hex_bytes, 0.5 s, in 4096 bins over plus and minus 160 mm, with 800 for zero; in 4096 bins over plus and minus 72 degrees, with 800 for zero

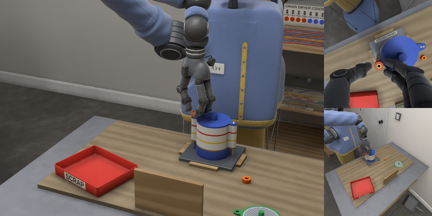R 98 701 1559, -1 100 0, 62 0 -78, 31, tips 0 -28 176, 15 26 178, -15 26 178. Base. Camera 874, 0 41 91, 100 1 0

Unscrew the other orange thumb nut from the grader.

80A8018257FC7FCB1ACAF800800800800800800800800800800800800
